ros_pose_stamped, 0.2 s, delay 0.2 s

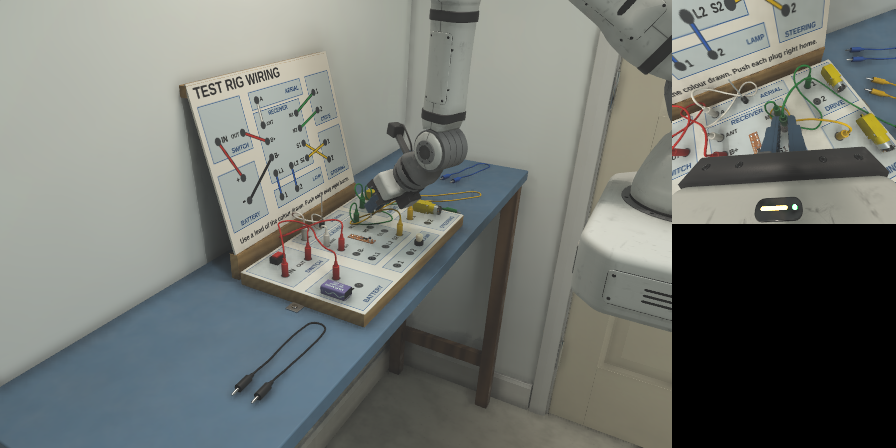R 573 -15 899, 67 -24 -70, -34 -94 0, 10. Base. Camera 91 908 1346, 48 -77 -43, -85 -53 0
pose: {position: {x: 0.5733, y: -0.0150, z: 0.8988}, orientation: {x: 0.909, y: -0.159, z: 0.380, w: 0.066}}
gripper: {position: 0.0102}
base: {forward: 0.0000, left: 0.0000, turn_left: 0.000}

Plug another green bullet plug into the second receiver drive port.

pose: {position: {x: 0.5733, y: -0.0147, z: 0.8902}, orientation: {x: 0.909, y: -0.160, z: 0.380, w: 0.066}}
gripper: {position: 0.0002}
base: {forward: 0.0002, left: 0.0000, turn_left: 0.000}
